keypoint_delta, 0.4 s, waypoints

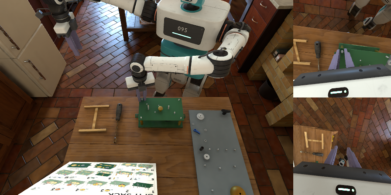R -373 532 664, 0 100 0, 2 0 100, 40. L -48 710 475, 0 100 0, 97 0 25, 18. Base. Camera 812, -3 83 56, 100 3 0

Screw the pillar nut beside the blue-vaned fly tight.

R500500500 L500500500480500525520500475
